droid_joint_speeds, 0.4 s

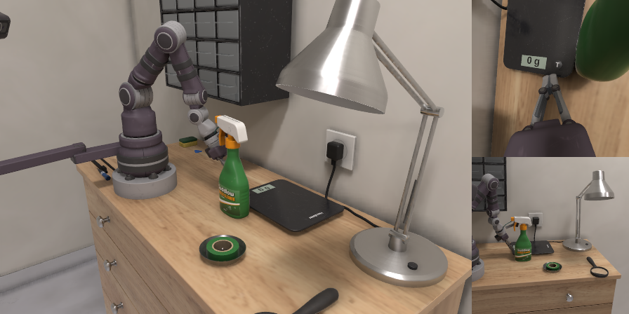R joints -16 37 25 140 12 -27 14, 212 161 769, 41 33 -85, 38 -91 -17, 0. Camera 897 -348 1142, -76 55 -34, 59 80 -2

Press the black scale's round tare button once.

[-0.08, 0.09, -0.05, -0.08, 0.15, -0.17, 0.09, 0.99]
